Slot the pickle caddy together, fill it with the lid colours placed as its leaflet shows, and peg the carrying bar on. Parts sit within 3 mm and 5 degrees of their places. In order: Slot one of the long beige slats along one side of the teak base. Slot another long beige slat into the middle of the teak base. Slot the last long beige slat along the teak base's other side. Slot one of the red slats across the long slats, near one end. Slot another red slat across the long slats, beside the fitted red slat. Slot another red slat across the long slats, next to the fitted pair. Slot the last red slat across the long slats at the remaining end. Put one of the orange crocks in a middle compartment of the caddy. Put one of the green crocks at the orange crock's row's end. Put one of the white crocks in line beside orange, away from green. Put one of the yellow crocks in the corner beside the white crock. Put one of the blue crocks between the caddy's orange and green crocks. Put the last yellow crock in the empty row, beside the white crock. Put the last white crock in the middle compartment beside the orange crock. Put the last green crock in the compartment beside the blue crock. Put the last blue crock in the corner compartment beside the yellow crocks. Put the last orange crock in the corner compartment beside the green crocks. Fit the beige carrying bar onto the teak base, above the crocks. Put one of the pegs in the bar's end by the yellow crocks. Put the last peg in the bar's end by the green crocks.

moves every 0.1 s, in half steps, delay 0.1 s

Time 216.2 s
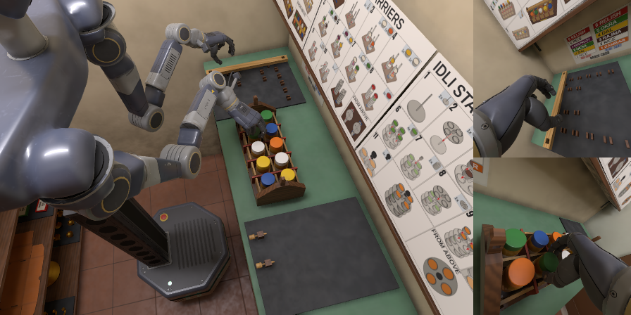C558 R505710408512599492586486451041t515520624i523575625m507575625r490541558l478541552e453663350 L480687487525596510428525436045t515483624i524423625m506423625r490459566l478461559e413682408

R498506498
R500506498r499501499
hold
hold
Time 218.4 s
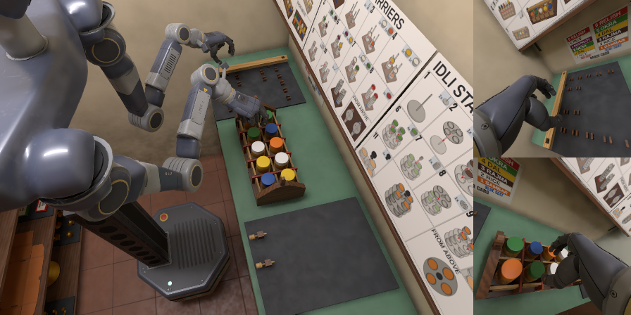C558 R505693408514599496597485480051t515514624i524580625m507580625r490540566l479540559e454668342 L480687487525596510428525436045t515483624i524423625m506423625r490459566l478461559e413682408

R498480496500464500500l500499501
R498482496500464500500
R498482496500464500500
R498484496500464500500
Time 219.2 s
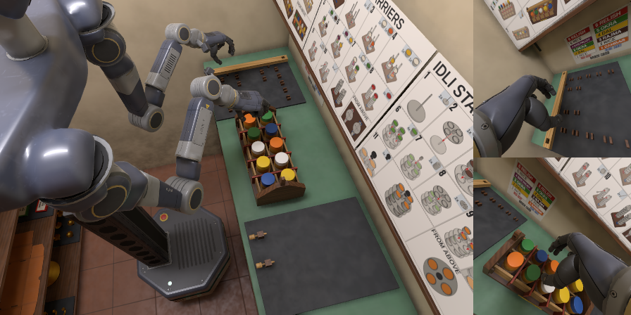C558 R505686408513599505593486535051t515514624i524580625m507580625r490540566l478539560e454674330 L480687487525596510428525436045t515483624i524423625m506423625r490459566l478461559e413682408

R498494496502486500500
hold
hold
hold
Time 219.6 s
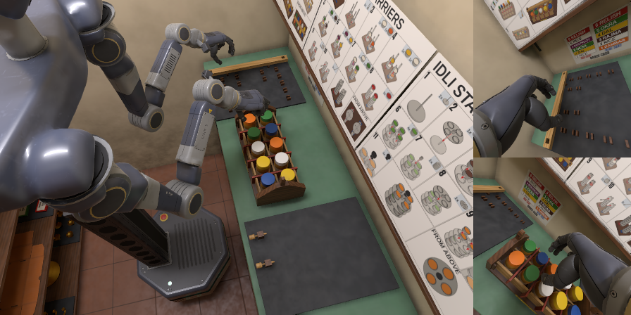C558 R505685408512599507589486544051t515514624i524580625m507580625r490540566l478539560e454675327 L480687487525596510428525436045t515483624i524423625m506423625r490459566l478461559e413682408

Rt500499500i500502500m500499500
Rt500494501i498508501m499489495
Rt500484501i495516501m498474480
Rt500478499i494518499m499468462
Rt500481498i494517497m501478459
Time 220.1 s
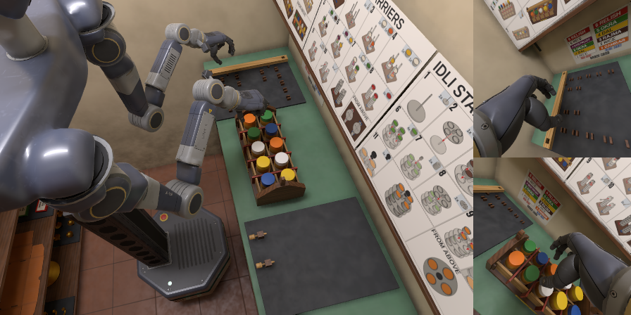C558 R505685408512599507589486543058t515503625i520593627m505558611r490540566l478539560e454675327 L480687487525596510428525436045t515483624i524423625m506423625r490459566l478461559e413682408

Rm501491472
Rm501499489
Rm500500496
hold
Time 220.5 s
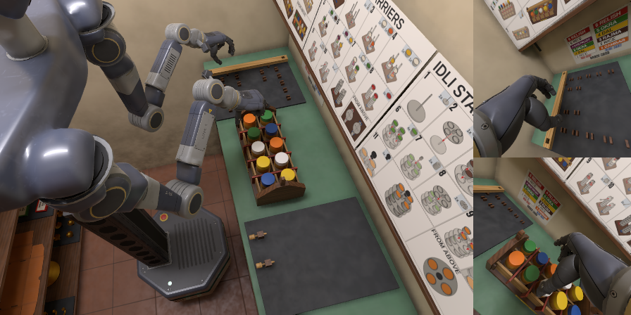C558 R505685408512599507589486543072t515488623i516606624m506544576r490540566l478539560e454675327 L480687487525596510428525436045t515483624i524423625m506423625r490459566l478461559e413682408

R499498484496494500500t500502501i499497501 L504502504498492500500
R498496458492486498500 L513510519494478500500
R497496434488478498500t500505501i500496501 L521516527492470500500
R493498420484470497500t500503501i500497501 L523518529492466498500
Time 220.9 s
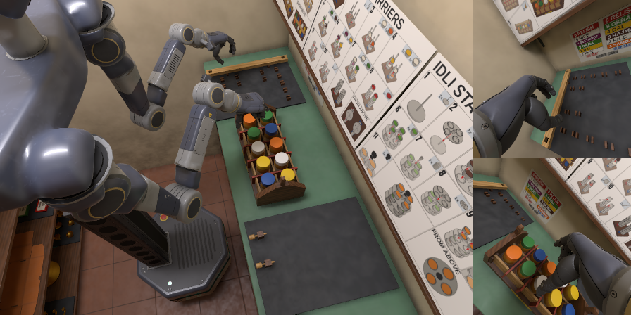C558 R505684402513599503585487550069t515490624i515603624m506544575r490540566l478539560e453676325 L482689490524597510435523427045t515483624i524423625m506423625r490459566l478461559e415681409

R493496414482468497500t500509502i500492502m500500498r500500498l501500499 L523518531492466498500
R493496414482468495500t500502501i500497501m500500499r500500499l501500500 L523518531492466500500
R495496414482468495500t500503501i500494501m500500499r500500499l500500499 L521518531490466500500
R495498414482470497500t500499499i500500499m500500501r500500501l500500501 L523518531490466500500
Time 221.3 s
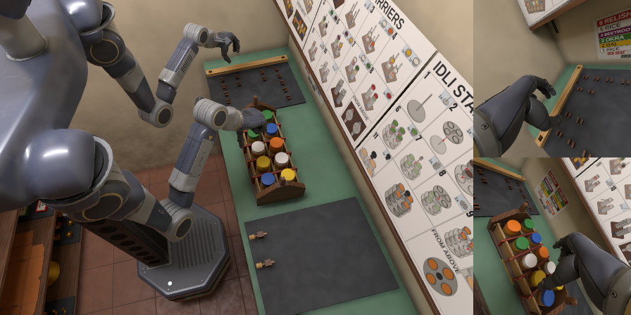C558 R504684384516598494570493571060t515496625i515597626m506544573r490540565l479539559e447679314 L488693497522597509456518412045t515483624i524423625m506423625r490459566l478461559e421681412

R495498414482470497500t500501499i500499499 L521520531492466500500
R493498414482468497500i500499499 L523518531492466498500
R493502410484466497500t500503500i500496500 L523518531492466498500
R494510406486466497500t500505500i500495500 L521518531492466500500
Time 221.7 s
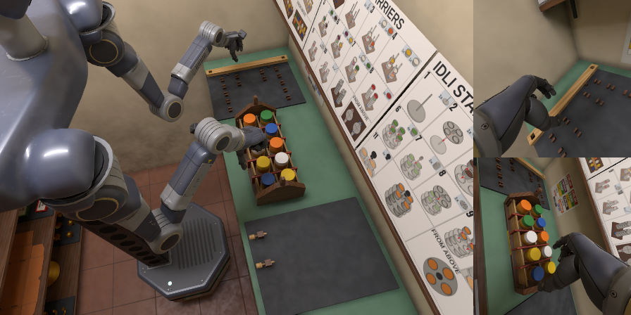C558 R503683364521597486551501586057t515497624i515594625m506544574r490540566l479539560e440681308 L493698505522597507481511402045t515483624i524423625m506423625r490459566l478461559e431678415

R494518404490466498500i500496500 L521520531492466500500
R496528402492466498500t500504500i500496500 L521526533492466498500
R496538402496466500500t500504500i500496500 L521536535492466498500
R496546404500468502500t500504500i500496500 L519550537492470500500
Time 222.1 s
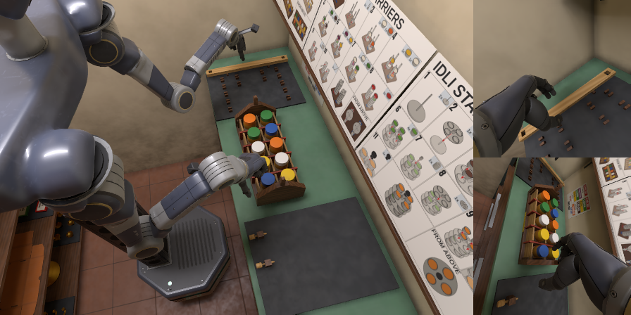C558 R502688343527595486528506596049t515502625i515589626m506544574r490540566l479539560e428682304 L498704512521598505507504400045t515483624i524423625m506423625r490459566l478461559e442673420

R498552406502468502500t500509500i500496500 L515556531494478500500
R500554408504468502500t500504500i500496500 L507554522498488500500
R498554408504468502500t500503500i500495500 L500538512
R498554408504468502500t500503500i500495500 L498516502500498500500
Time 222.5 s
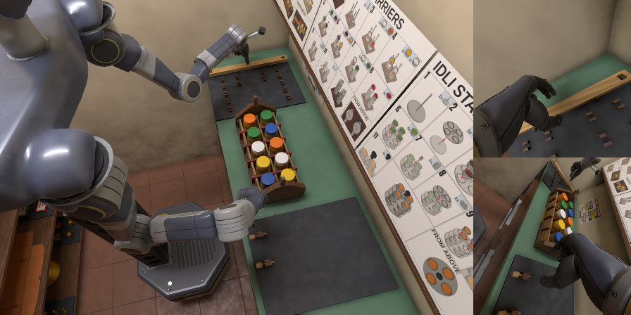C558 R502700323527596495504504600040t515509625i515583626m506544574r490540566l479539560e423681306 L501716518520598504521500402045t515483624i524423625m506423625r490459566l478461559e448668426

R499556412504472502500t500508500i500495500
R501558418504476502500t500503500i500495500
R501554434502482502500t500504500i500495500 L498498498
R500546454500488502500t500503500i500496500
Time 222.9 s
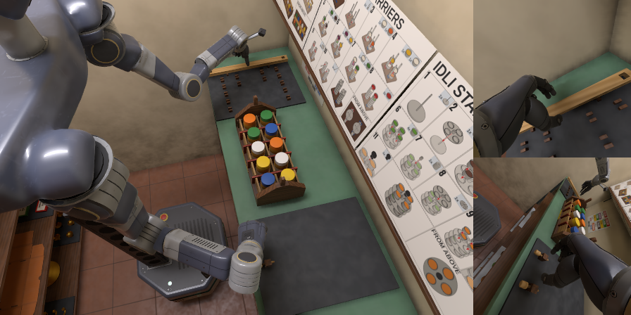C558 R502712305526597504484500599031t515514625i515577626m506544574r490540566l479539560e430682307 L501717518520598504521500402045t515483624i524423625m506423625r490459566l478461559e448668427

R499532474i500497500
R498514490t500504500
R498502498t500504499i500496499r500500499l500500499
Rt500508499i500491499m500500498r500500497l500501498
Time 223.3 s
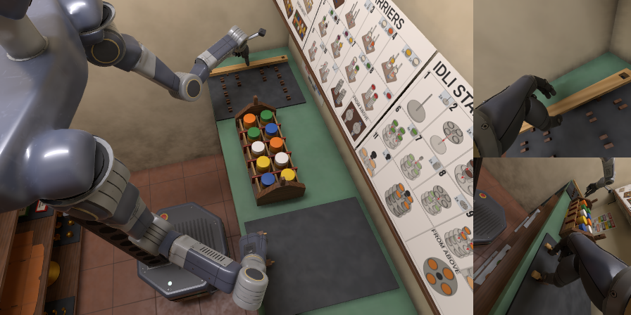C558 R502718300525597505480500598026t515518625i515574626m506544574r490540566l479539560e433682306 L501717518520598504521500402045t515483624i524423625m506423625r490459566l478461559e448668427

Rt500501500i499500500m501500500r501500500l501500500
Rm500500501r500500501l501500501
Ri500504500
R500500500
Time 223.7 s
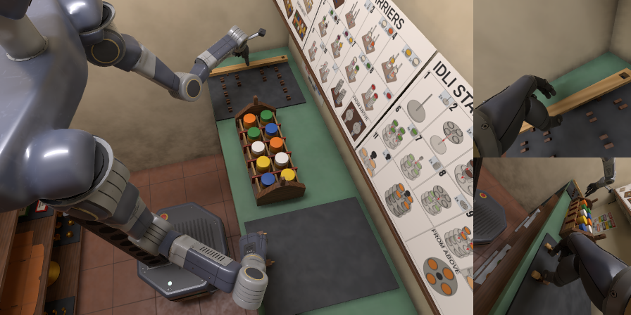C558 R502718301525597505480500598022t515521624i515572625m506544574r490540566l479539559e433682306 L501717518520598504521500402045t515483624i524423625m506423625r490459566l478461559e448668427

Ri500501500
R498500500
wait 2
L498512500
L500526502500502498500t500499500
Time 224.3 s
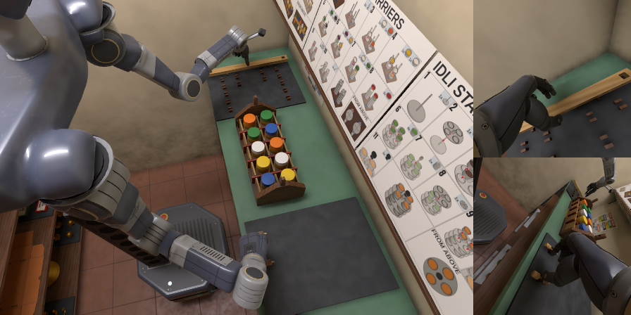C558 R503718301525597505480500598023t515520624i515573625m506544574r490540566l479539560e433682306 L501717518520598504521500402045t515483624i524423625m506423625r490459566l478461559e448668427

L500530502t501495500i500502500m500502500r500500499l501500499
L498528500t500497500i500503500m500503500l501500500
L496522500t500490500i500511500m500511500
L498514498t500499500i500501500m500501500
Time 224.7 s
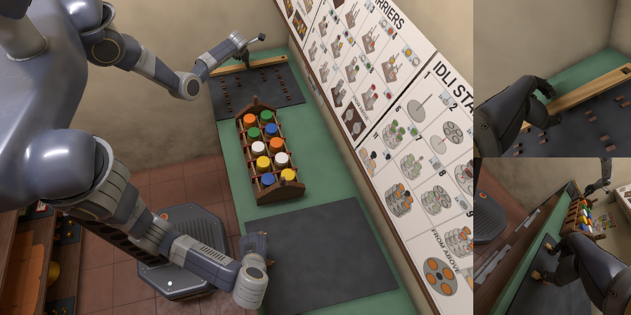C558 R503718301525597505480500598023t515520624i515573625m506544574r490540566l479539560e433682306 L501723519521598504520500402040t515480624i524425625m506424625r490459566l479460559e448668428

L498508498t501493499i500502499m500503499r500500498l500500499
L498504498t500498500i500504500m500505500r500501500l500501500
Lt500498501i500503501m500504501r500500501
Lt500504501i500503501m500501501r500500501l500500501
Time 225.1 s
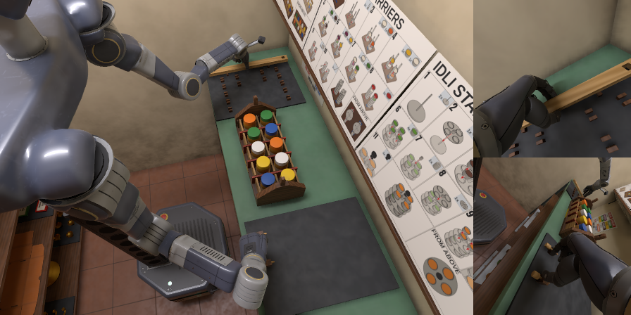C558 R503718301525597505480500598023t515520624i515573625m506544574r490540566l479539560e433682306 L501726519521598504520500402029t515474624i524430625m506430625r490460565l479461559e447668428

Lt500497499i500500499m500501499
Lt501491498i499503499m500504498r500500497l500499498
Lt501486496i499504498m500506497l501500497
Lt501488497i499505499r500500497l501500497
Rt500503500i500497500 L498492500t501488497i500506499m500507498r500500497l501499498
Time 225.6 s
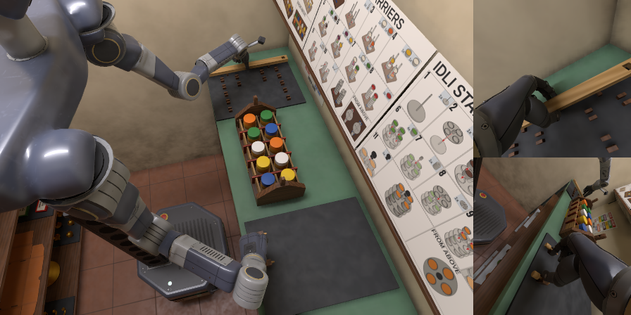C558 R503718301525597505480500598023t515520624i515573625m506544574r490540566l479539560e433682306 L501726519521598504520500402026t515473624i523432625m506432625r490460564l479461558e447668428

Rt500505499i500496499m500500499r500500499 L498468500r500500497l500500498
Rt500503500i500498500m500500499r500500499 L498438498r500500497l500500498
Rt500502500i500499500r500500499 L494412494498506498500m499507498r500500497l500500498
Rt500506499i500494499m500500499r500500499l500500499 L486398487494514496500
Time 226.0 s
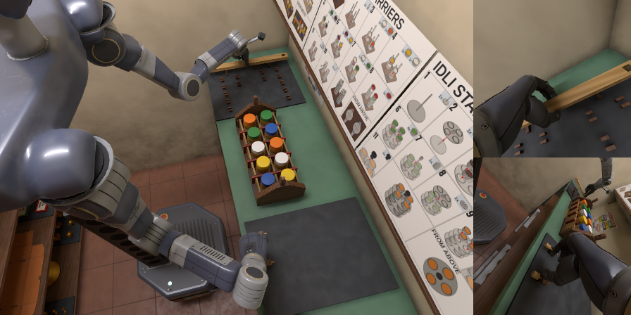C558 R503718301525597505480500598018t515524624i515571625m506544574r490540566l479539560e433682306 L501720519521598504520500402025t516473624i524432625m507433625r490460560l479460555e448668427

Rt500501500i500499500m500500501r500500501l499500500 L479404481492524494500r500499498l500499498
Rt500505499i500495499m500500499r500500499l500500499 L475416475490532494500
Rt500498501i500501501m500500501r500500501l500500501 L475428469488536494500
Rt500503500i500497500r500501500l501500500 L480436459488536492500r499499499l500499499
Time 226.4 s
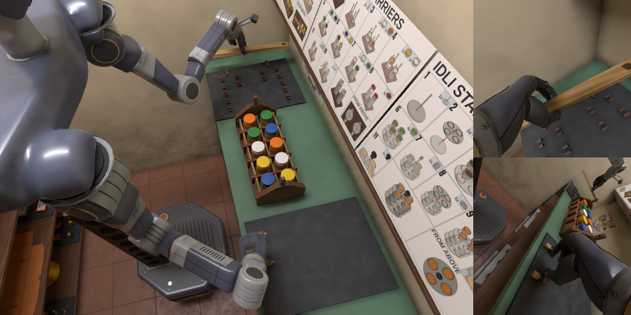C558 R502718301525597505480500598014t515527624i515568625m506543573r490540565l478539559e433682306 L498699515524597496504495400025t516473624i524433625m506433625r490459558l478459552e447669425

Rt500497501i500501501r500500501 L486446447492538494500
L495456434494538496500
L503466416496538496500t500488497r500499499
Rt500499500 L510478402498536496500
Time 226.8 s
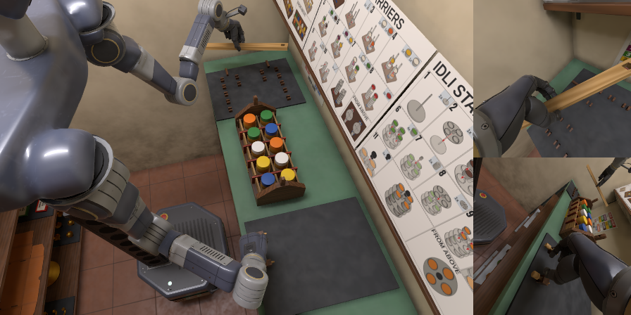C558 R502718301525597505480500598015t515526625i516568626m506543574r490540566l479539559e433682306 L495687503526595483476489404025t516473624i524432625m506433625r490458557l478458552e444671424

L516488395500534498500
L522494391502532500500
L524496391504532500500
L524498393504532498500
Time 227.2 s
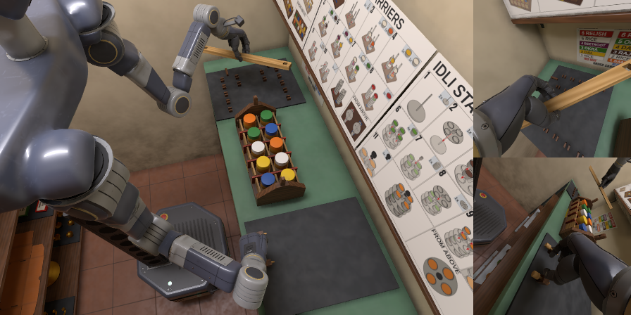C558 R503718301525597505480500598016t515525625i516568626m506543574r490540566l479539559e433682306 L499684481522595478452491413025t515473624i524433625m506433625r490458556l478458551e437676416

L522498393504532498500
L522498393504530500500
L522498393502530500500
L522496393502532498500
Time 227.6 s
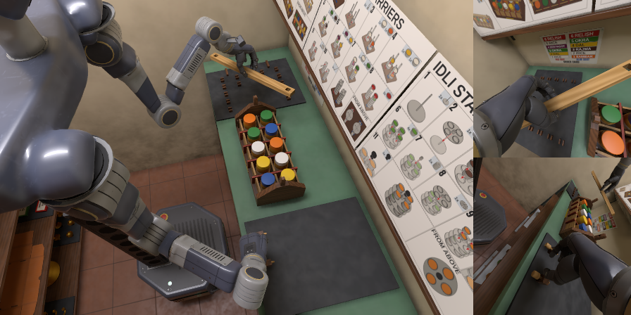C558 R503718301525597505480500598016t515525625i516568626m506543574r490540566l479539559e433682306 L504684457517596477433494426025t515473624i524433625m506433625r490458556l478458551e428679410

L522496393504532498500
L522496393504530500500
L522496393504530500500
L522498395504530498500
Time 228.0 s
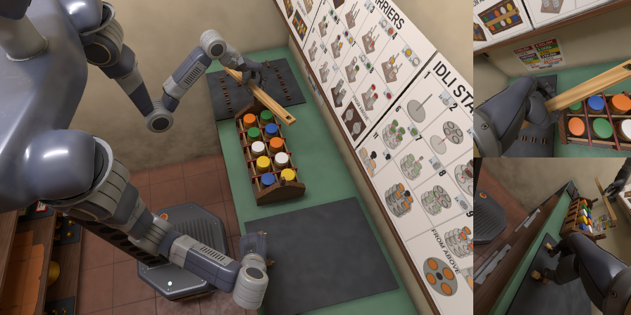C558 R503718301525597505480500598016t515525625i516568626m506543574r490540566l479539559e434682306 L509684433512597477417497444025t515473624i524433625m506433625r490458556l478458551e424680407

L522498395504530498500
L522496395504530500500
L522496399504530498500
L519500411502526498500
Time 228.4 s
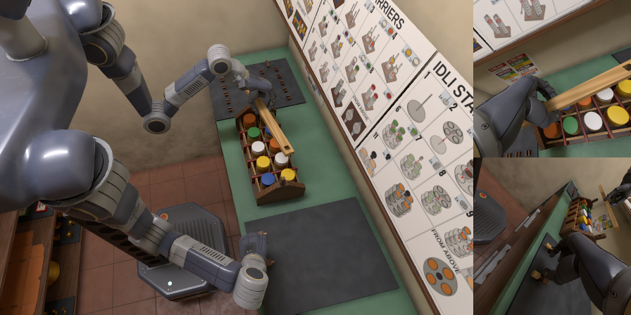C558 R503718301525597505480500598016t515525625i516568626m506543574r490540566l479539559e434682306 L514683409507597478406498465025t515473624i524433625m506433625r490458556l478458551e424680406

L513512434502518498500
L506522460500512500500
L501516482500506500500
hold
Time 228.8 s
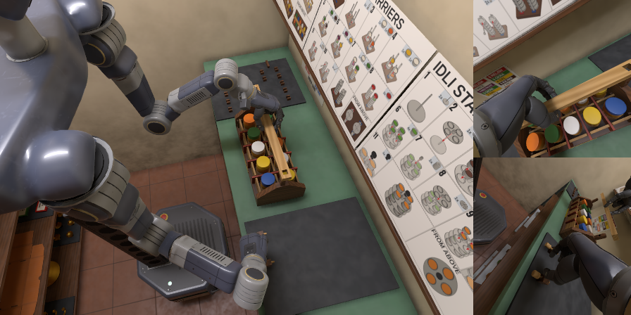C558 R503718300525597505480500598016t515525625i516568626m506543574r490540566l479539559e433682306 L518686394504598480402500479025t515473624i524433625m506433625r490458556l478458551e425680405

hold
hold
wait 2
L498498502
L498498504
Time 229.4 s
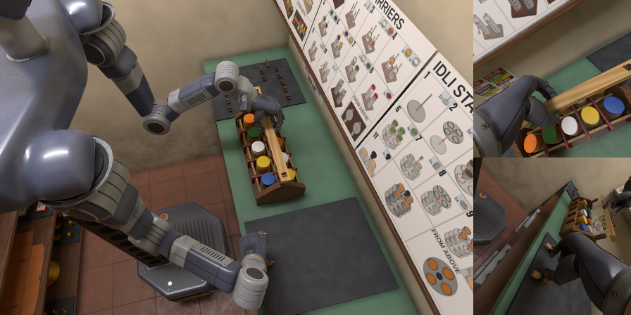C558 R503718300525597505480500598016t515525625i516568626m506543574r490540566l479539559e433682306 L518687394504598480402500480025t515473624i524433625m506433625r490458556l478458551e425680405

R498498502
hold
hold
hold
L496508500500500498500
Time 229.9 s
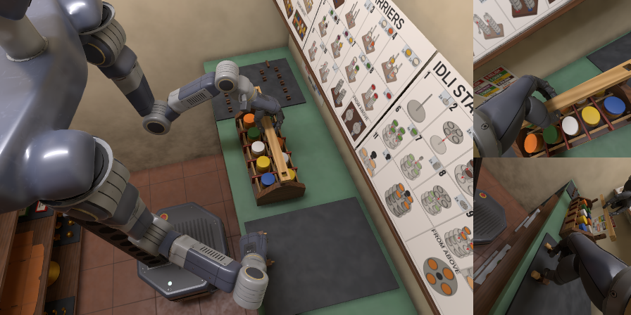C558 R503718301525597505480500598016t515525625i516568626m506543574r490540566l479539559e433682306 L518687394504598480402500480025t515473624i524433625m506433625r490458556l478458551e425680405

L494516500500498496500
L494518500t502488497i499506498r500499499
L496514500
L498512500
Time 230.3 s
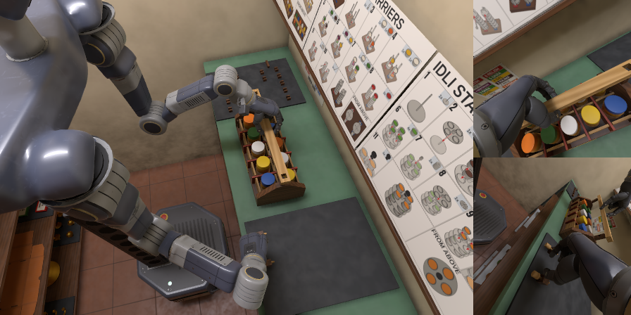C558 R503718301525597505480500598016t515525625i516568626m506543574r490540566l479539559e433682306 L517690394506598480402501479025t515473624i524433625m506433625r490457556l478458551e422681405

L498514500
R498500500 L498522500
L498526500
L498526500
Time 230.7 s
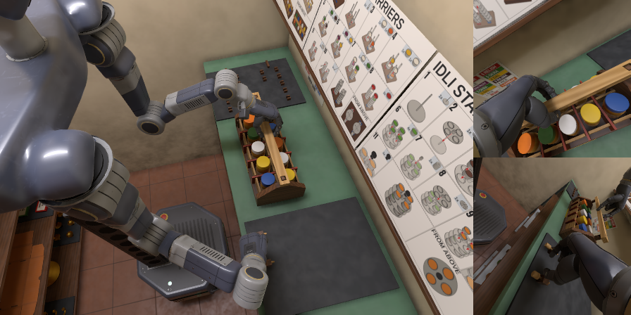C558 R503718301525597505480500598016t515525625i516568626m506543574r490540566l479539559e433682306 L517695394505598480402501479025t515473624i524433625m506433625r490457556l478458551e420681405

L498524500
L498520500
L498514500
L498508500
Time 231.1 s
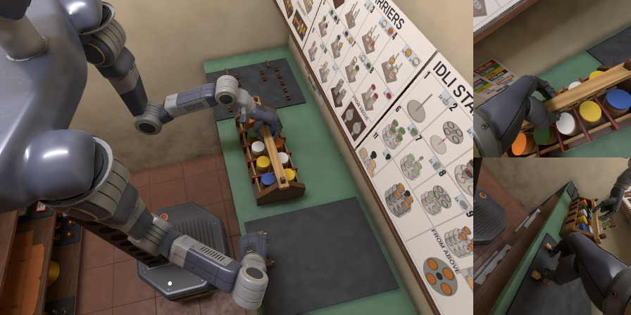C558 R502718301525597505480500598016t515525625i516568626m506543574r490540566l479539559e433682306 L517700394506598480402501479025t515473624i524433625m506433625r490457556l478458551e417681406

hold
hold
R503502486500498500500
R505504474
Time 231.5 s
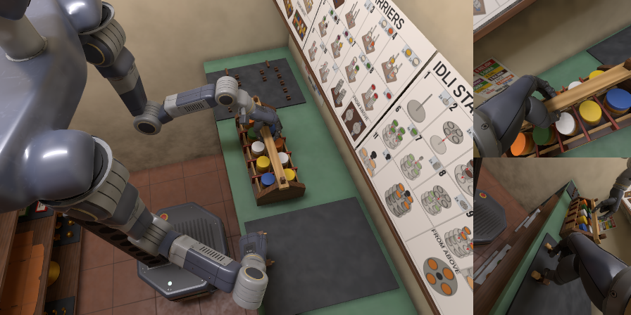C558 R502718300525597505480500598016t515525625i516568626m506543574r490540566l479539559e433682306 L517700394506598480402501479025t515473624i524433625m506433625r490457556l478458551e417681406

R505504468500498498500
R505504470500496498500
R503510482
R500516494t500502500i500498500
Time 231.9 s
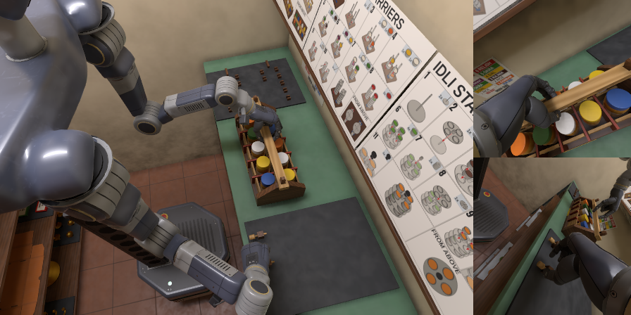C558 R504720294526596506478500598016t515525625i516568626m506543574r490540566l479539559e438681305 L517700394506598480402501479025t515473624i524433625m506433625r490457556l478458551e417681406

R498522500
R498526500t500505500i500495500
R498522500t500505500i500494500
R498514502t500505500i500494500
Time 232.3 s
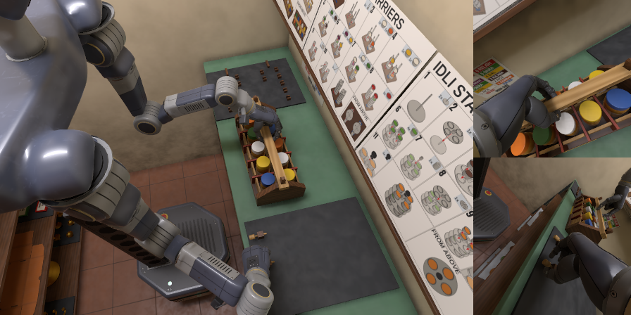C558 R504725294525597506478500598010t515529625i516565626m506543574r490540566l479539559e438681305 L517700394506598480402501479025t515473624i524433625m506433625r490457556l478458551e417681406

R498508502t500505500i500494500
R498506500t500505500
Rt500504499i501495499
Rt501508497i502490496m500500498r500500498l500500498
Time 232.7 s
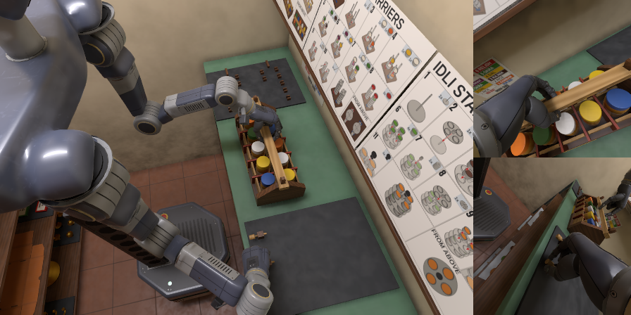C558 R504727294526597506478500597004t515533625i515560626m506543574r490540566l479539559e438681305 L517700394506598480402501479025t515473624i524433625m506433625r490457556l478458551e417681406

Rt501511496i502487495m500500497r500500497
Ri501489496m500500497r500500497l501500497
Rt502514496i502488496m500500497r500500497 L498498500
Rm500500497r500500497l501501498
Rm500500497r500500497l500500498
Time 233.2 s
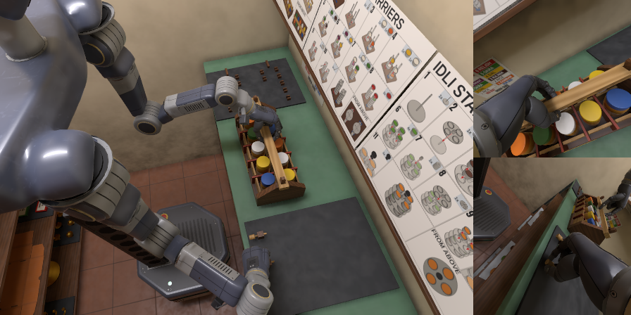C558 R504727294526597506478500598003t515533624i516558625m506544571r490540563l479539556e438681305 L517700394506598480402501479025t515473624i524433625m506433625r490457556l478458551e417681406

Rm500500497r500500497l500500498
L498500500t501490498i499505499m500505498
R482500497t502514495i502487495m500500497r500501497l500501498 Lt500496499i500502499m500502499
R462502493m500500497l500501498 Lt500501500i500499500m500499500
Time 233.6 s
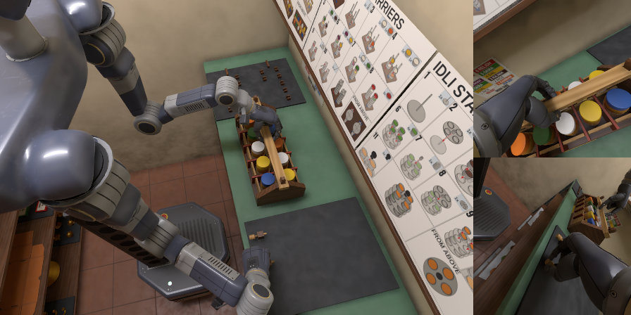C558 R504727294526597506478500598002t515534624i516558625m506544567r490540559l479539554e438681305 L517700394506598480402501479025t515473624i523433625m506433625r490457556l478458551e417681406

R454500492m500500497 Lt500502500i500498500m500498500
R456496494m500501498r499501499l500501499 Lt500503500i500497500m500497500
R472480503496502496500 Lt500504500i500496500m500496500
R491458514492502492500 Lm500495500r500501501l500501501
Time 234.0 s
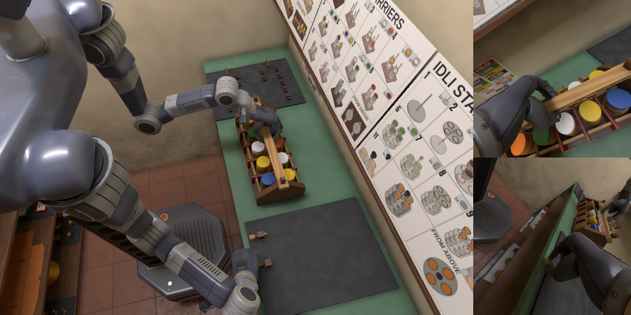C558 R496727292526596506478500598003t515534624i517558625m506544564r490541557l479541552e432682307 L517700394506598480402501479030t515476624i524431625m506431625r490457556l478458551e417681406

R503438532490502490500r500502499l500501499 L504484502500508498500t500503500i500497500r500501502l500500503
R506426550490504490500 L512468502502518496500r500502506l501502505
R507430568494504496500 L522470505504524496500r500501504l500501503
R507440582498502502500 L526482503506530494500
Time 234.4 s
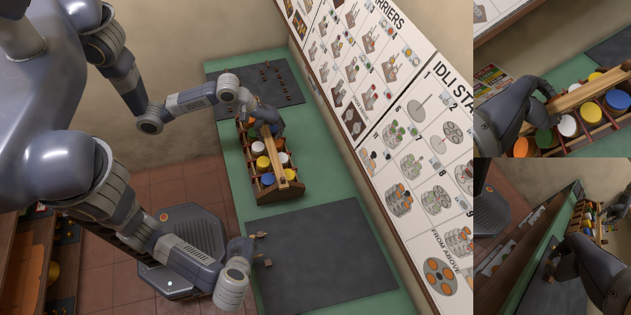C558 R496714298533595498481509598003t515534624i517558625m506545563r490543556l478542551e424681308 L519697394506598480401503485039t515480624i524427625m506426625r490459559l478459554e419681406

R508452592502500506500 L528496503506534494500i500499501r500500502l500500502
R508460598506498508500 L528502503506534494500t500501501
R508464600508498510500 L530506503506534494500r500500502
R508466600508500512500 L528508503506534494500r500500502l501500502
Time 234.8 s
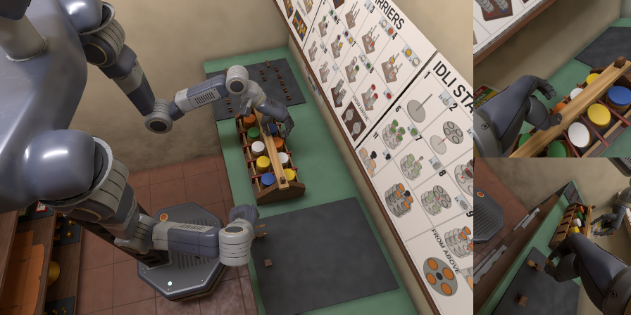C558 R498703318529596498481508598003t515534624i517558625m506545563r490543556l478542551e424681306 L525695395505599484401506510040t515480624i524425625m506426625r490459562l478460557e427679406

R516470597508500512500 L528514503506534496500r500500502
R527474591506498510500 L528520505506534496500t499497500r500500502
R537484573504498506500 L520512503504522494500l500501501
R542492552504500502500 L506502500502508496500r500501501
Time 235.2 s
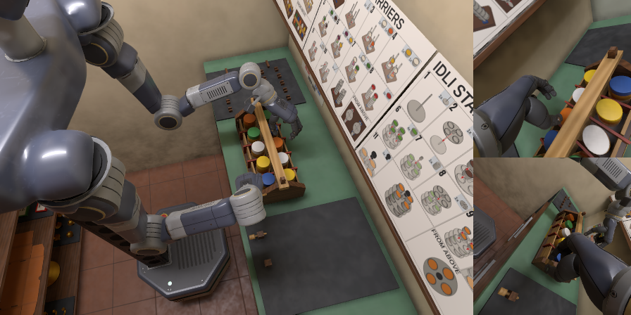C558 R501697340520598503479502598003t515534624i517558625m506545563r490543556l478542551e435682305 L532698396504599487407508536040t515481625i524425626m506426625r490459565l479460559e435677407

R527496525
R508498506
Lt500501500
hold
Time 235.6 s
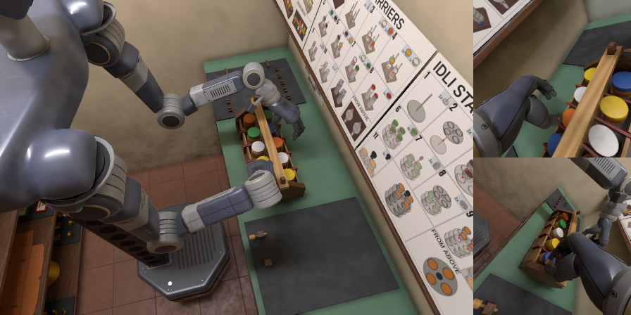C558 R508696347519598504479500598003t515534624i517558625m506545563r490543556l478542551e442681306 L533698396505599488408509539040t515480625i524425626m506426625r490460566l478461560e436677408

hold
hold
hold
R498500498t503514495 L498500500
